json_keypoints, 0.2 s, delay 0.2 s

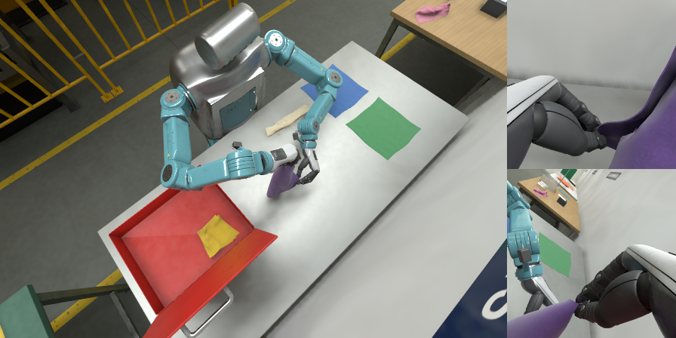R 559 -76 334, 8 30 -95, 25 92 31, 0, tips 16 38 125, 22 49 125, 5 47 125. L 589 -22 119, 12 -81 -57, -99 -15 0, 0, tips 14 -39 125, 21 -51 126, 5 -50 125. Base. Camera 755 -342 1039, -33 21 -92, 62 78 -4
{"right": {"points": [549.2, -111.9, 448.1, 556.8, -85.0, 330.9, 561.8, -66.7, 337.2], "thumb": [15.5, 37.9, 124.9], "index": [22.0, 48.7, 125.2], "middle": [4.9, 47.2, 125.4]}, "left": {"points": [574.5, 75.6, 187.1, 579.0, -23.2, 118.5, 598.8, -20.3, 118.5], "thumb": [14.1, -39.4, 125.2], "index": [20.6, -50.8, 125.7], "middle": [4.6, -50.0, 125.2]}, "base": [0.0, 0.0, 0.000]}

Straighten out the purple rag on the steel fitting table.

{"right": {"points": [558.1, -110.1, 441.5, 565.6, -81.2, 324.9, 570.3, -62.9, 331.4], "thumb": [16.2, 51.2, 120.0], "index": [20.2, 39.5, 121.4], "middle": [5.0, 42.9, 122.9]}, "left": {"points": [580.1, 100.2, 212.5, 583.6, 8.8, 134.2, 604.0, 11.2, 134.9], "thumb": [15.7, -53.9, 120.5], "index": [19.8, -40.3, 121.6], "middle": [4.3, -47.8, 123.9]}}
